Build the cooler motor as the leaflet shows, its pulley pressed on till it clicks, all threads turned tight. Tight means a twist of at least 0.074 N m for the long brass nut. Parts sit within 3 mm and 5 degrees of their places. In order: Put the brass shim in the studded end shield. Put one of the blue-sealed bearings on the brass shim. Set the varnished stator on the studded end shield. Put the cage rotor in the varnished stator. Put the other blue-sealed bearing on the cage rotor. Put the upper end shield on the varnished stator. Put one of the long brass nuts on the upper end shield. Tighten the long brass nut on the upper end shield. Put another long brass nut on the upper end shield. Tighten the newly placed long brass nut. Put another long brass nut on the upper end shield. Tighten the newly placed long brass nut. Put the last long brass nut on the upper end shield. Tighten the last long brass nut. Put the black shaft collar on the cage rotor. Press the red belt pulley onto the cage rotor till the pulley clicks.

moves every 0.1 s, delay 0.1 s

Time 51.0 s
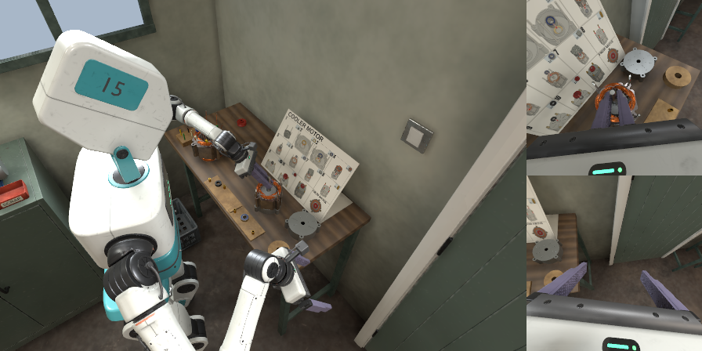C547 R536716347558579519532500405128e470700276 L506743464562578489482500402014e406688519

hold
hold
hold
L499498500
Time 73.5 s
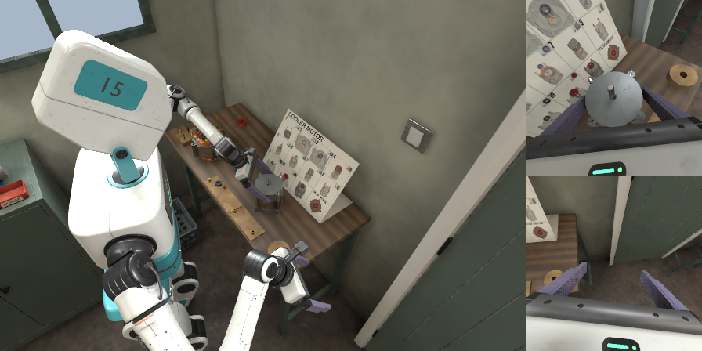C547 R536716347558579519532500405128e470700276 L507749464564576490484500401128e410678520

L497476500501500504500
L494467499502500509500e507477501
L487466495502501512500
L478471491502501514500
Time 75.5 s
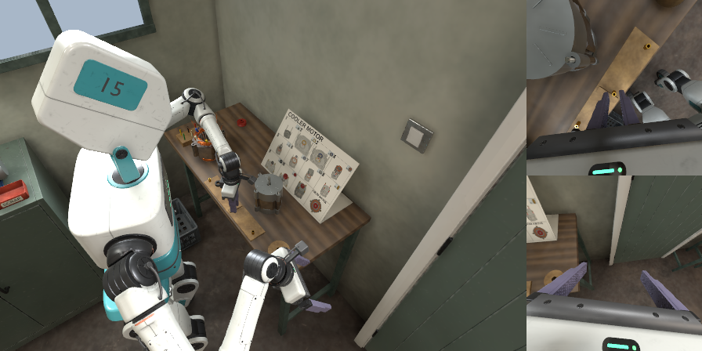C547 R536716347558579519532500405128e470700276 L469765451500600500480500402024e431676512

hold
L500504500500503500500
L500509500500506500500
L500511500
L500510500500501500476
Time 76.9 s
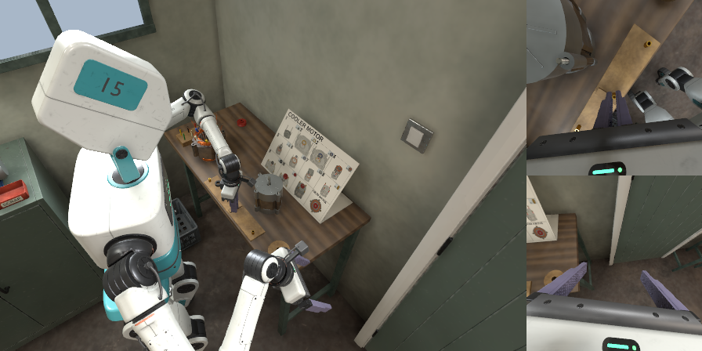C547 R536716347558579519532500405128e470700276 L469767452500600500478500403009e430677512

L508464501500465500500
L511464502500461501500
L514466503500459501500
L517468503500458500500
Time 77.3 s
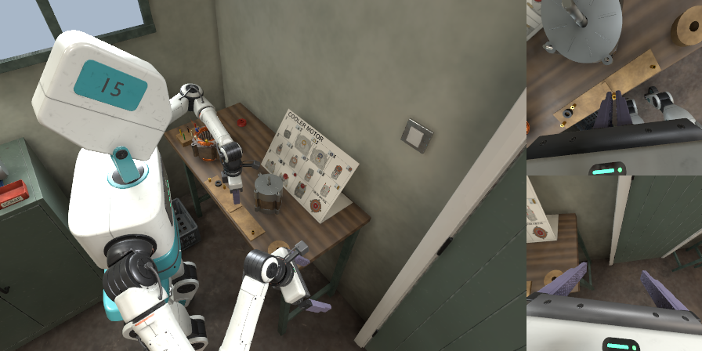C547 R536716347558579519532500405128e470700276 L472752452500600500525500403009e430671513

L518469503500459500500e507486497
L520470503500459500500e508485495
L522471503500459500500e509486494
L523472504500461500500e510488493
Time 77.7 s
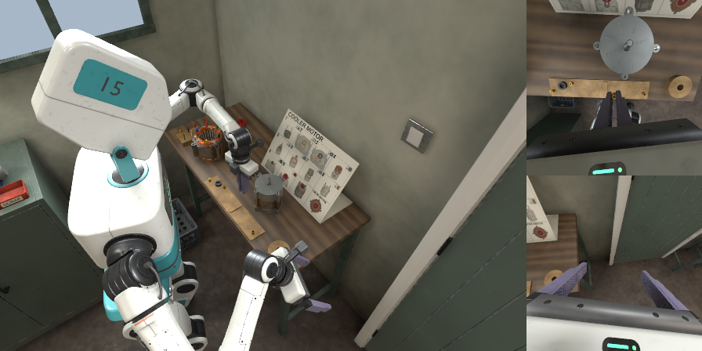C547 R536716347558579519532500405128e470700275 L480738453500600500577500437009e433666511

Re500502501 L522476504500466500500e509489493
L519482504500473500500
L513494503501482500500
L508504501501490499500
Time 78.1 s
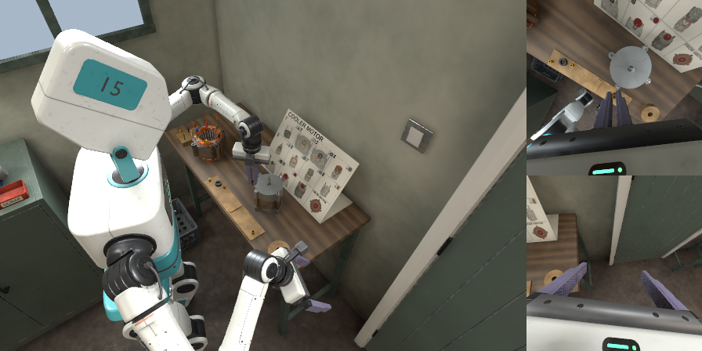C547 R536716347558579519532500405128e470701276 L489728455499600500599501483009e437661508

L503510500
L501509501500499500500
L500505501
hold
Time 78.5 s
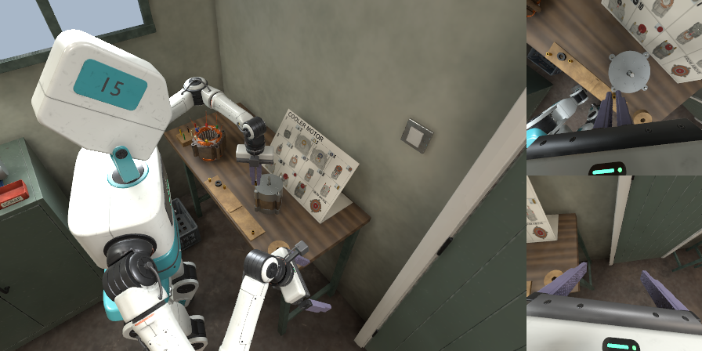C547 R536716347558579519532500405128e470701276 L492730455500600501600500492009e438662508

hold
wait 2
L500504500
L500508500
L500512500499500500500
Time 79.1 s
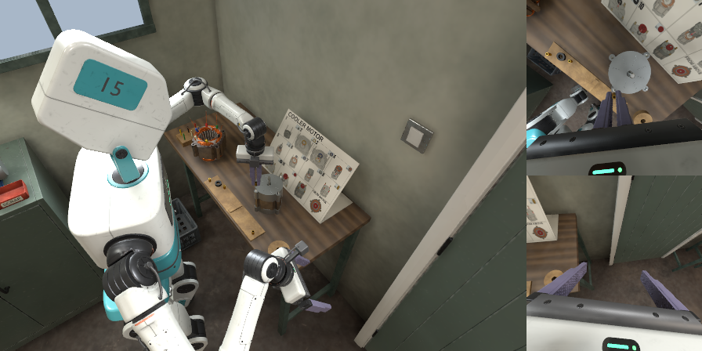C547 R536716347558579519532500405128e470701276 L492731455500600500600500492009e438662508

L499512500
L499510500
L500508500
L500507500
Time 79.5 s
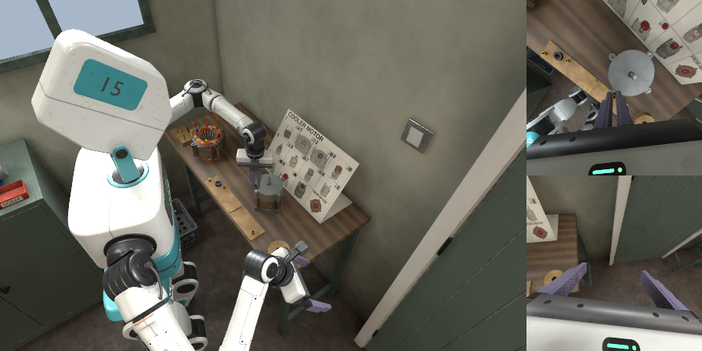C547 R536716347558579519532500405128e470701276 L491735456500600500600500492009e438665508

L500506500
L500504500
L500501499
hold
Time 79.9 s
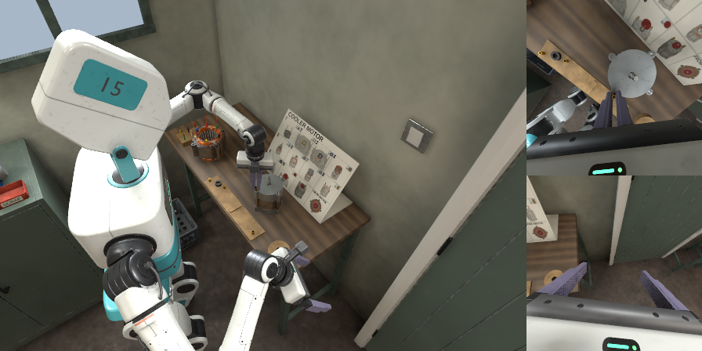C547 R536716347558579519532500405128e470701276 L492738456500600500600500492009e438666508

hold
L500501499500523500500
L500501499500546500500
L500501499500555499500
L500501499500556499500e500499500
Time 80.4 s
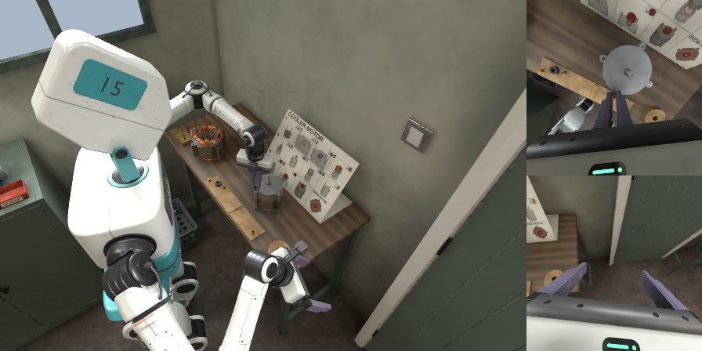C547 R536716347558579519532500405128e470701276 L492738456500600500595500470009e438666508

L500501499500557500500
L499501500500556500500
L499501500500555500500
L499501500500556500500
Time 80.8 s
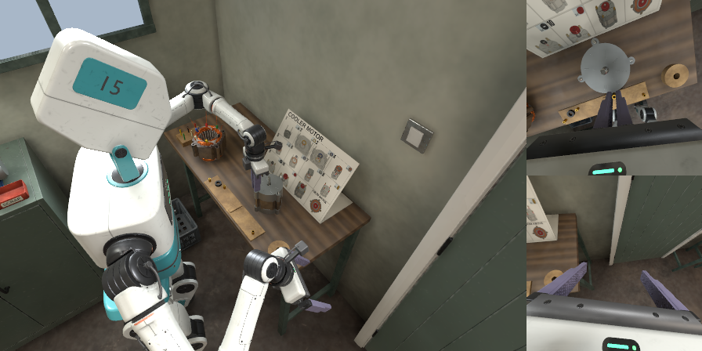C547 R536716347558579519532500405128e469700276 L492738455500600500531500405009e438666508

Re501500500 L499501500500556500500e500498500
L499501500500556500500
L499501500500556500500
L499501500500555500500
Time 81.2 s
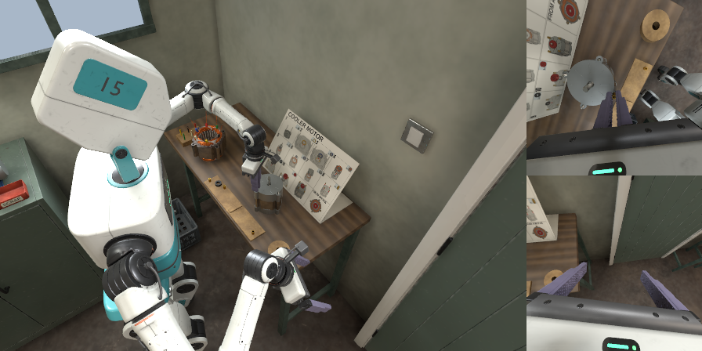C547 R536716347558579519532500405128e470700276 L492738455500600500450500413009e438666508

L499501500500555500500
L500501500500556500500
L500501501500556500500e499499500
L500501501500556500500
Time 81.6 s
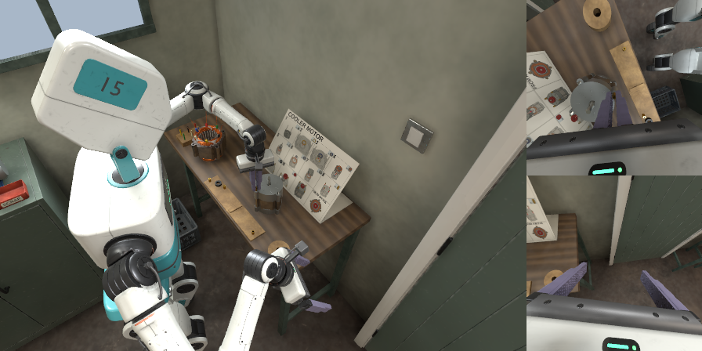C547 R536716347558579519532500405128e470700276 L492738455500600500402500479009e438667508

L500501501501555500500
L500501501500555500500
L500501501500556500500e500499500
L500501500500556499500
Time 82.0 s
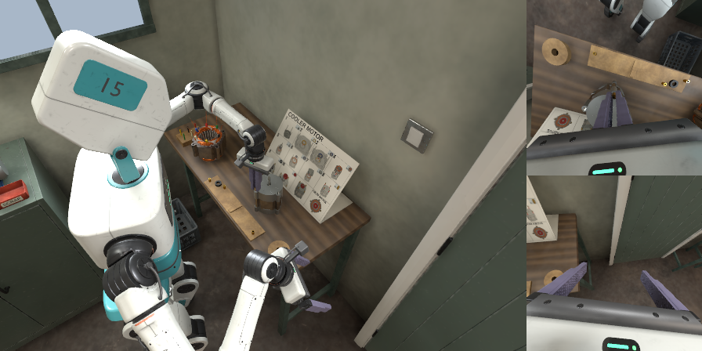C547 R536716347558579519532500405128e470701276 L491738455500600500419500558009e438667508

L500501500500555499500
L500501500500555500500
L501501500500553500500
L501501500500548500510e500497499
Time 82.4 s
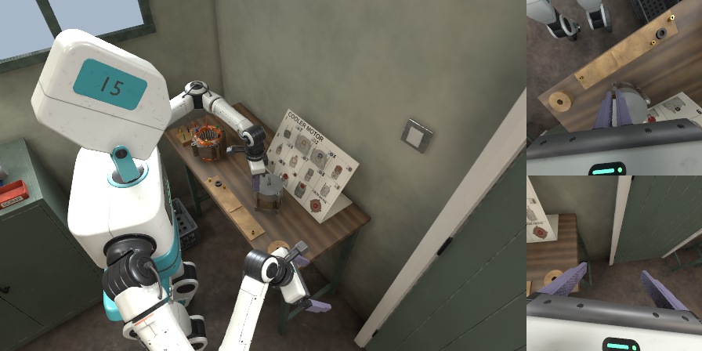C547 R536716347558579519532500405128e470700276 L491738455500600500489500599009e438666508

L501501500500529500509
L500501500500510500500
hold
hold
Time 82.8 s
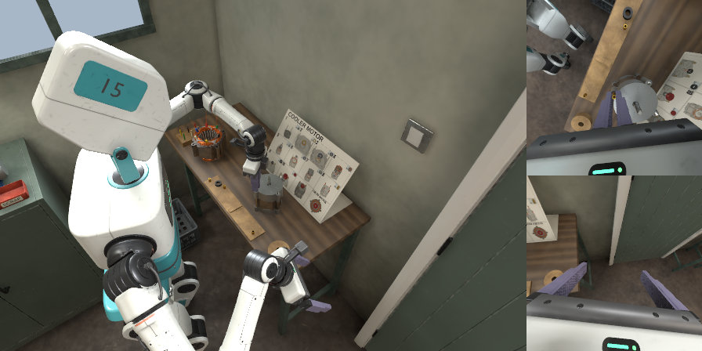C547 R536716347558579519532500405128e470701276 L491738455500600500534500594009e438666508

hold
hold
hold
L501500500500477500500
L501500500500454500500
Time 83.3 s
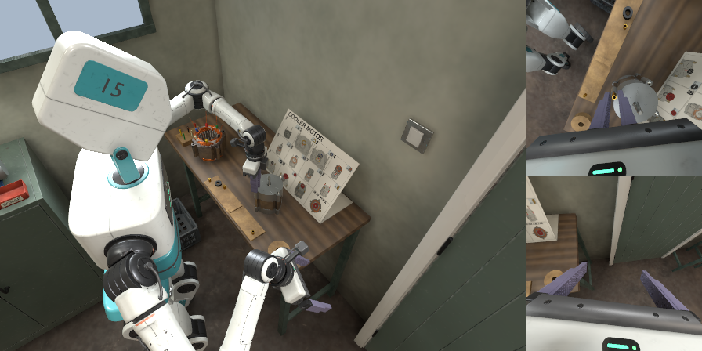C547 R536716347558579519532500405128e470701276 L491739455500600500530500595018e438666508

L500500500500445500500
L500499500500444500500
L500499500500444500500
L500500500500444500500e500498500
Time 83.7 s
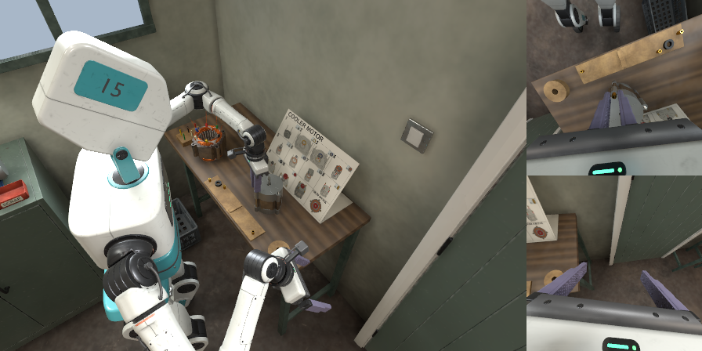C547 R536716347558579519532500405128e470701276 L492738455500600500450500587018e438666508

L500501500500444500500
L500500500500445500500
L500500500500445500500
L500500500500444500500
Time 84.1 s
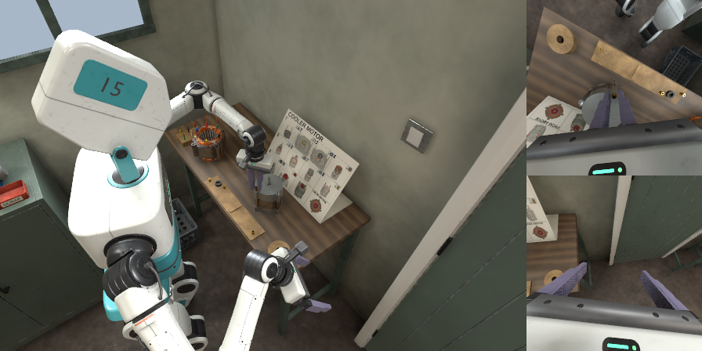C547 R536716347558579519532500405128e470701276 L492739455500600500402500522018e438666508

L500500500500444500500e500499500
L500500500500445500500
L500500500500445500500
L500500500500444500500e500499500
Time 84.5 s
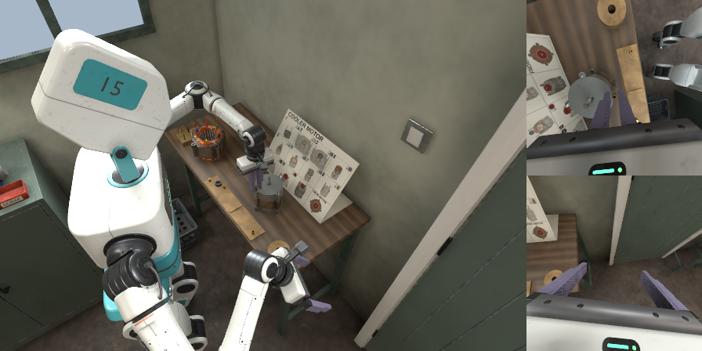C547 R536716347558579519532500405128e470700276 L492739455500600500419500442018e438666508

L500500500500444500500
L500500500500444500500
L500501500500444500500
Re501500500 L500500500500445500500e499498501
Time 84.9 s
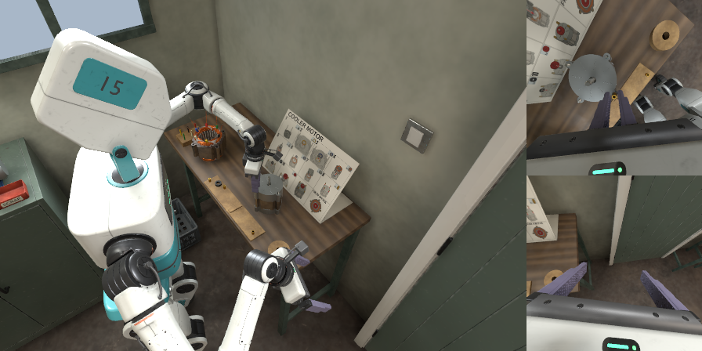C547 R536716347558579519532500405128e469700276 L492739455500600500489500401018e438666508

L500500500500445500500
L500500500500444500500
L500500500500444500500
L500500500500444500500e500499500
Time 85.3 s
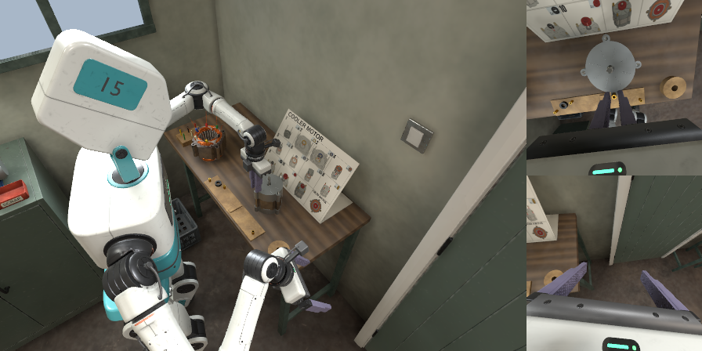C547 R536716347558579519532500405128e470700275 L492739455500600500567500425018e438666508

Re500503501 L500500500500445500500
L500500500500447500500
L500500500500456500500
L500500500500468500500e500498500
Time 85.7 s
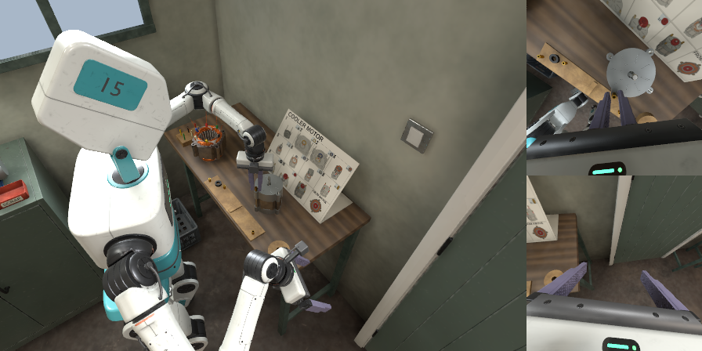C547 R536716347558579519532500405128e470701276 L492739455500600500599500488018e438666508

L499500500500483500500
hold
L500500500500499500500
L501500500500500500482
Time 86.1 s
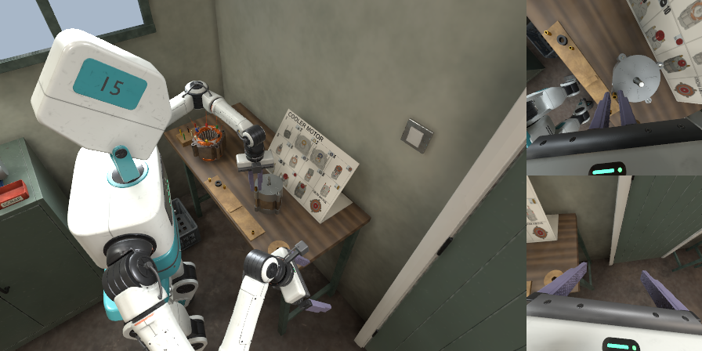C547 R536716347558579519532500405128e470700276 L491739455500600500598500518018e438666508

hold
hold
hold
L500500500
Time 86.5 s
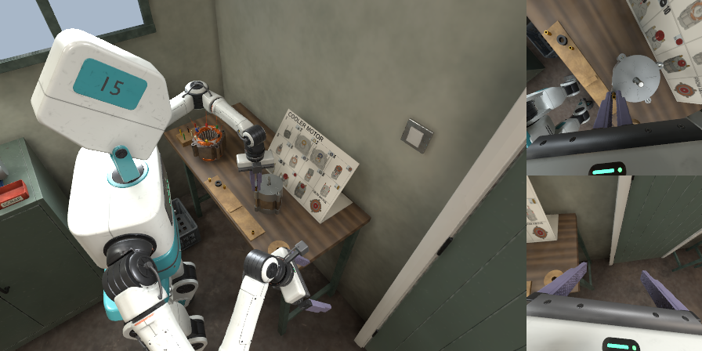C547 R536716347558579519532500405128e470700276 L492739455500600500598500518009e438666508

hold
L500500500500504500500
L500500500500523500500
L500500500500544500500
L500500500500554500500
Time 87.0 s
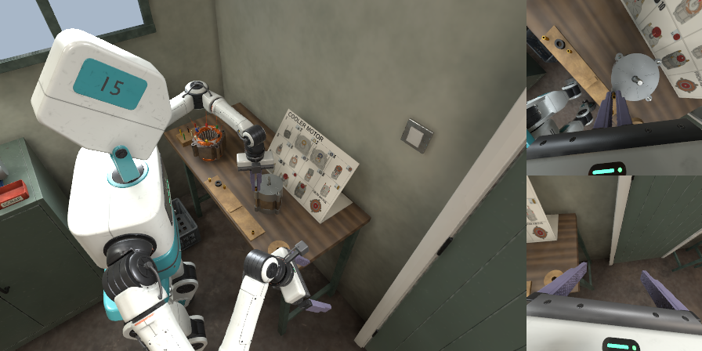C547 R536716347558579519532500405128e470700276 L492739455500600500600500503009e438666508

L500500500500555500500
L500500500500555500500e500497499
L500500500500556500500
L500500500500556500500
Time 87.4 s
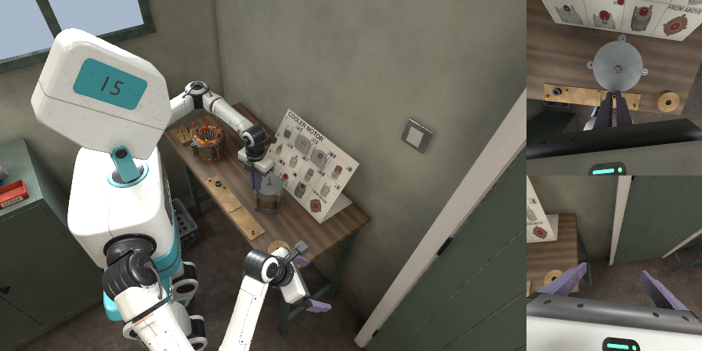C547 R536716347558579519532500405128e469700276 L492739455500600500571500429009e438666508

L500500500500556500500
L500500500500556500500
L500500500500555499500
Re501500500 L500500500500555499500e499497500
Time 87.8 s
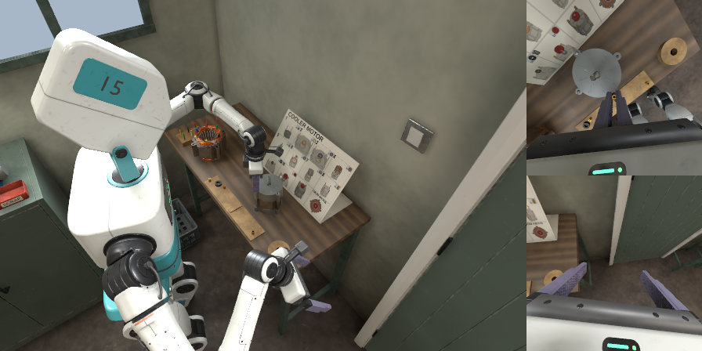C547 R536716347558579519532500405128e469700276 L492739455500600500494500400009e438666508

L500500500500556500500
L500500500500556500500
L500500500500556500500
L500500500500555500500
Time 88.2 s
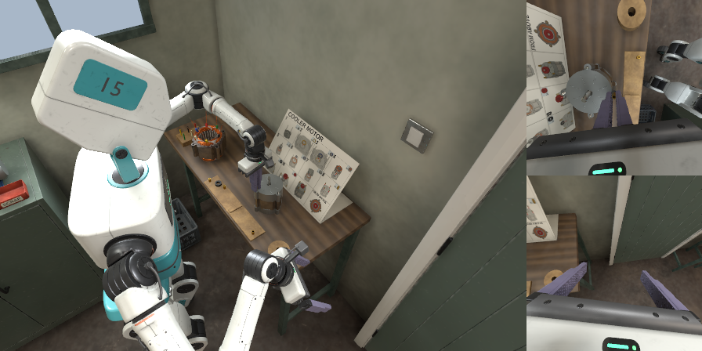C547 R536716347558579519532500405128e470700276 L492739455500600500422500437009e438666508

L500500500500555500500
L500500500500556500500e500499500
L500500500500556500500
L500500500500556500500
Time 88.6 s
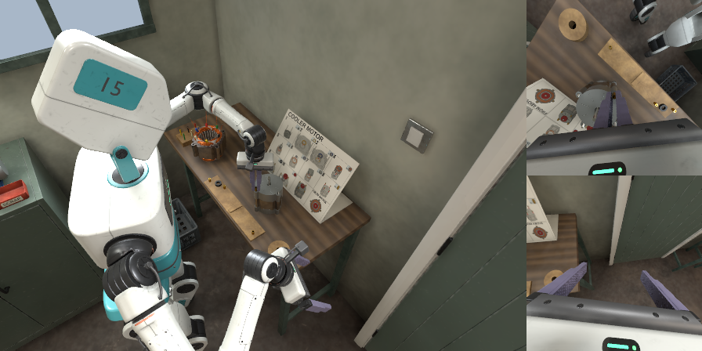C547 R536716347558579519532500405128e470700276 L492739455500600500401500516009e438666508

L500500500500556500500
L500500500500555500500e499497500
L500500500500555500500
L500500500500556500500
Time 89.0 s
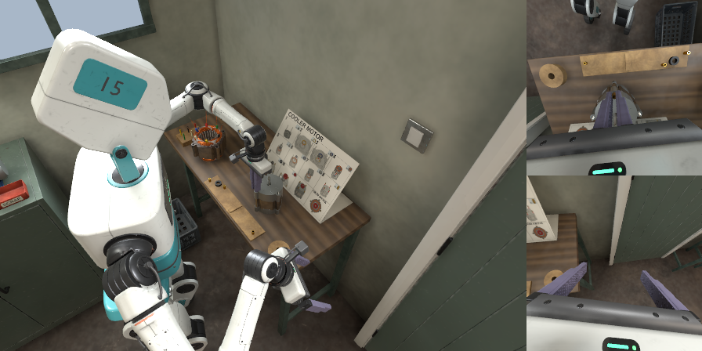C547 R536716347558579519532500405128e470700276 L492739455500600500437500578009e438666508

L500500500500554500500
L500500500500544500500
L500500500500532500510
L500500500500518500509
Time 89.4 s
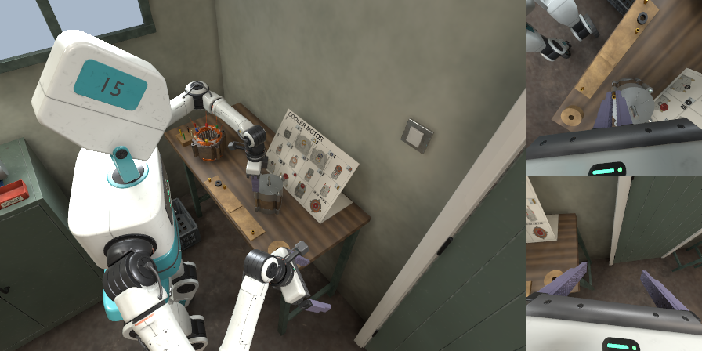C547 R536716347558579519532500405128e470700276 L492739455500600500519500598009e438666508

hold
hold
hold
hold
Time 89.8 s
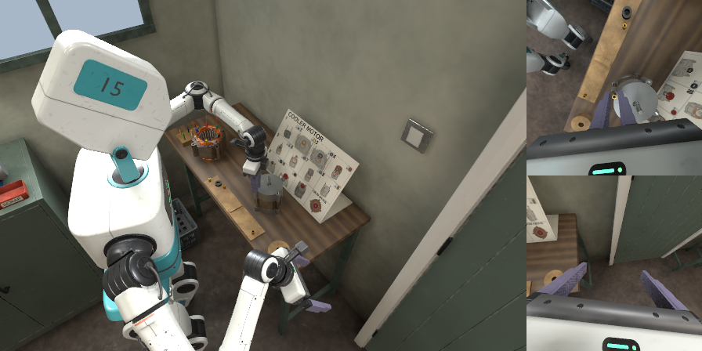C547 R536716347558579519532500405128e470700276 L492739455500600500534500594018e438666508

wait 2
L500500500500477500500
L500500500500453500500e499498501
L500500500500445500500
L500500500500445500500
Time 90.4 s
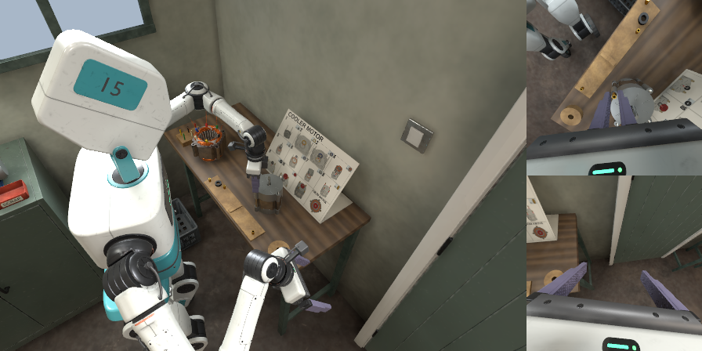C547 R536716347558579519532500405128e470700276 L492739455500600500511500599018e438666508

L500500500500444500500
Re501500500 L500500500500444500500e499498501
L500500500500444500500
L500500500500444500500
